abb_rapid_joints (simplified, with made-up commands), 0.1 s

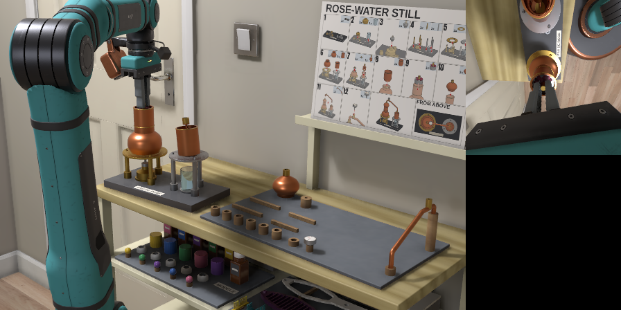R joints -45 -13 106 0 87 -70, 385 324 225, 0 0 -100, -90 -43 0, 10. Camera -443 -1133 598, 58 76 -29, 80 -61 0
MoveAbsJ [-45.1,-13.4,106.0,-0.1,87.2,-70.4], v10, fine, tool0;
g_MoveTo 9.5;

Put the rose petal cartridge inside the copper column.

MoveAbsJ [-45.2,-13.6,106.7,-0.1,86.4,-70.3], v30, fine, tool0;
g_MoveTo 0.0;
